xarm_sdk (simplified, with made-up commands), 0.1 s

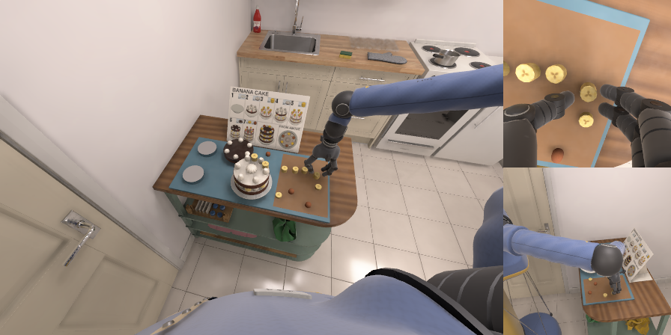R 662 -413 886, -1 0 -100, -19 -98 1, 36, tips 0 -30 176, 15 28 178, -15 29 178. Base. Head -8 51. Camera 131 -19 1636, 62 -8 -78, -14 -99 0
arm.set_servo_cartesian([662.5, -412.6, 885.7, 179.7, 0.2, -11.2])
arm.set_gripper_position(202)
arm.move_thumb(0.0, -30.4, 176.4)
arm.move_index(15.2, 28.2, 177.8)
arm.move_middle(-15.2, 28.5, 178.2)
base.move(0.0, 0.0, 0.0)
head.move(-7.9, 51.1)

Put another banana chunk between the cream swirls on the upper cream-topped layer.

arm.set_servo_cartesian([662.6, -413.5, 870.9, 179.7, 0.2, -11.2])
arm.set_gripper_position(226)
arm.move_thumb(0.0, -32.5, 176.4)
arm.move_index(15.2, 30.6, 177.8)
arm.move_middle(-15.2, 30.9, 178.2)
